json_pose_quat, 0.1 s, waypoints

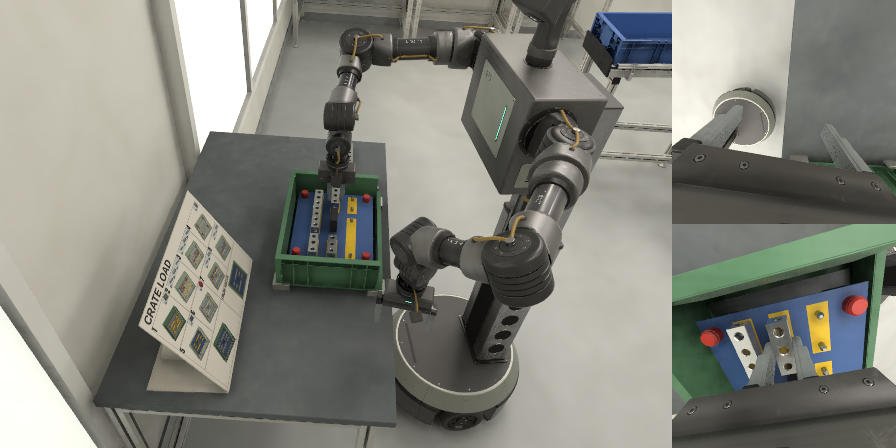R 508 -97 101, 0 0 -100, -99 14 0, 24. L 390 390 113, 0 0 -100, 96 -30 0, 110. Base. Camera 665 1077 1096, -10 -72 -68, -99 9 5
{"right": {"position": [0.508, -0.097, 0.101], "rotation": [0.000, 0.655, -0.755, 0.001], "gripper": 0.024}, "left": {"position": [0.390, 0.390, 0.113], "rotation": [0.000, -0.805, -0.594, -0.001], "gripper": 0.110}, "base": [0.000, 0.000, 0.000]}

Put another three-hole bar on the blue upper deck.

{"right": {"position": [0.508, -0.097, 0.089], "rotation": [0.000, 0.656, -0.755, 0.001], "gripper": 0.001}, "left": {"position": [0.391, 0.389, 0.112], "rotation": [-0.003, -0.805, -0.593, 0.002]}, "base": [-0.001, 0.000, 0.001]}
